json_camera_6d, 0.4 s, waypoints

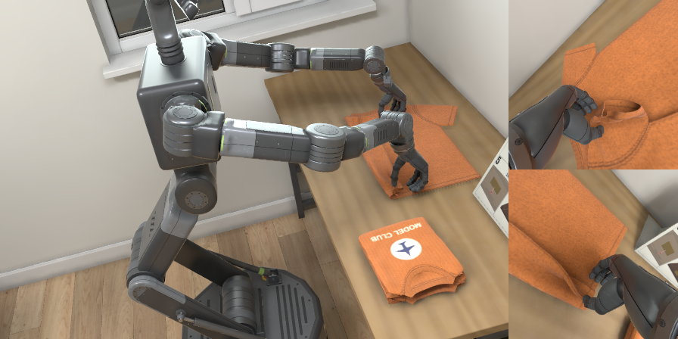R 435 39 1744, -23 82 53, 96 9 27, 35, tips 15 22 124, 21 71 125, 4 72 126, -12 72 122, -27 74 109. L 457 -178 2028, -16 82 55, -97 -4 -23, 35, tips 15 -22 125, 21 -72 125, 4 -72 125, -13 -72 121, -27 -74 110. Base. Camera 1174, -19 -79 -59
{"right": {"position": [0.435, 0.039, 1.744], "rotation": [-0.171, -0.569, 0.805, 0.959, 0.091, 0.268], "gripper": 0.035, "thumb": [0.015, 0.022, 0.124], "index": [0.021, 0.071, 0.125], "middle": [0.004, 0.072, 0.126], "ring": [-0.012, 0.072, 0.122], "little": [-0.027, 0.074, 0.109]}, "left": {"position": [0.457, -0.178, 2.028], "rotation": [0.172, 0.568, -0.805, -0.972, -0.036, -0.233], "gripper": 0.035, "thumb": [0.015, -0.022, 0.125], "index": [0.021, -0.072, 0.125], "middle": [0.004, -0.072, 0.125], "ring": [-0.013, -0.072, 0.121], "little": [-0.027, -0.074, 0.110]}, "base": [0.000, 0.000, 0.000]}

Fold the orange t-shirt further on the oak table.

{"right": {"position": [0.437, 0.039, 1.744], "rotation": [-0.171, -0.567, 0.806, 0.972, 0.035, 0.231], "gripper": 0.035, "thumb": [0.015, 0.021, 0.124], "index": [0.021, 0.071, 0.125], "middle": [0.004, 0.072, 0.126], "ring": [-0.012, 0.072, 0.122], "little": [-0.027, 0.074, 0.109]}, "left": {"position": [0.459, -0.179, 2.028], "rotation": [0.172, 0.571, -0.803, -0.977, -0.002, -0.211], "gripper": 0.035, "thumb": [0.015, -0.022, 0.124], "index": [0.020, -0.072, 0.125], "middle": [0.004, -0.072, 0.125], "ring": [-0.013, -0.072, 0.121], "little": [-0.027, -0.074, 0.110]}, "base": [0.000, 0.000, 0.000]}
